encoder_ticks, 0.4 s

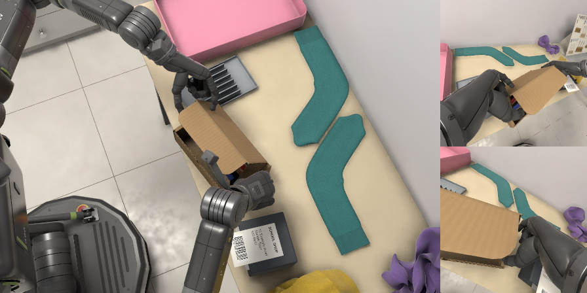R joints 85 26 -66 91 59 -75 54, 595 -26 84, -11 23 -97, 98 19 -6, 39, tips 17 11 125, 15 85 125, 6 44 74, -10 40 66, -22 40 59. L joints 105 65 -87 112 95 -48 68, 520 162 166, -10 -71 -70, -98 -3 18, 37, tips 15 -11 124, 15 -84 125, 7 -43 74, -10 -40 66, -21 -39 59. Torso joints 173. Base. Camera 456 -319 1206, 8 34 -94, 97 -24 0
3017,2341,1295,3084,2716,1190,2666,39,17,11,125,15,85,125,6,44,74,-10,40,66,-22,40,59,3239,2790,1062,3319,3125,1504,2819,37,15,-11,124,15,-84,125,7,-43,74,-10,-40,66,-21,-39,59,173,0,0,2048

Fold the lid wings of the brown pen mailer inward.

3012,2345,1296,3096,2701,1197,2675,40,15,10,125,15,85,125,6,44,73,-10,40,66,-21,40,59,3240,2791,1063,3322,3126,1503,2819,36,15,-11,125,15,-82,125,7,-43,74,-10,-40,66,-21,-39,60,173,0,0,2048
